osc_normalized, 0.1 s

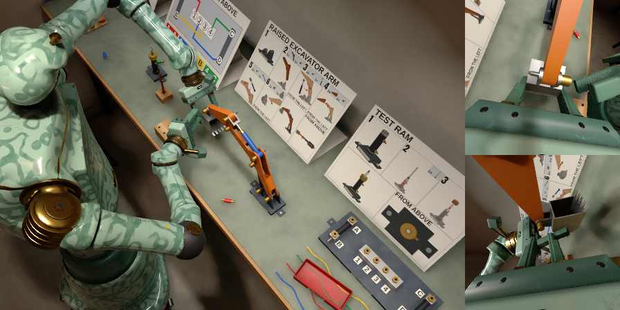R 436 145 169, 62 77 -13, 10 -24 -96, 24. L 485 174 121, 21 -55 -81, -93 -36 0, 56. Base. Camera 304 -711 1267, 15 52 -84, 96 -29 0

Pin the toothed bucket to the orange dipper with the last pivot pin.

[0.000, 0.000, 0.000, 0.000, 0.000, 0.000, 0.57, -0.002, 0.001, -0.012, 0.036, 0.020, 0.000, 0.17, 0.000, 0.000, 0.000]
